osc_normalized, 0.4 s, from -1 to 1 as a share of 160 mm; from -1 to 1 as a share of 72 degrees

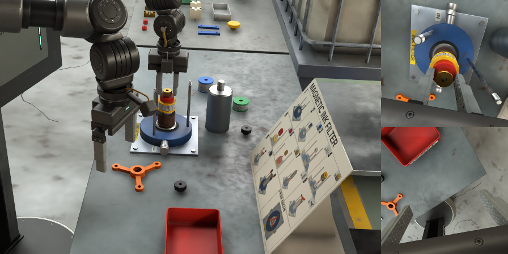R 563 -266 283, 0 0 -100, 0 -100 0, 110. L 452 235 157, 0 0 -100, 95 31 0, 33. Base. Camera 1045 -1108 947, -30 79 -53, 92 39 5

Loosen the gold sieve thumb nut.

[0.000, 0.000, 0.000, 0.000, 0.000, 0.000, -1.00, -0.001, 0.002, -0.003, 0.000, -0.001, -0.421, 0.99, 0.000, 0.000, 0.000]
